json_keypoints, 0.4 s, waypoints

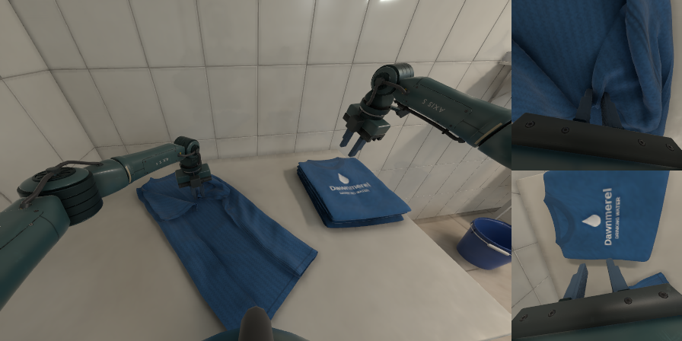R 618 -287 1024, 24 8 -97, -92 -30 -25, 34. L 625 217 819, 4 1 -100, 40 -92 0, 17. Base. Head 0 36. Camera 117 0 1302, 81 0 -59, 0 -100 0
{"right": {"points": [589.7, -296.8, 1140.7, 643.1, -279.2, 1031.2, 593.0, -295.7, 1017.7]}, "left": {"points": [619.5, 215.4, 938.8, 632.0, 200.3, 819.0, 617.1, 234.1, 818.9]}, "base": [0.0, 0.0, 0.000], "head": [0.001, 0.629]}

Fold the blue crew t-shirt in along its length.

{"right": {"points": [589.7, -296.5, 1140.7, 643.1, -279.0, 1031.2, 593.0, -295.5, 1017.7]}, "left": {"points": [619.6, 215.1, 938.8, 630.4, 203.8, 818.9, 618.7, 230.4, 818.9]}, "base": [0.0, -0.1, -0.001], "head": [0.003, 0.629]}
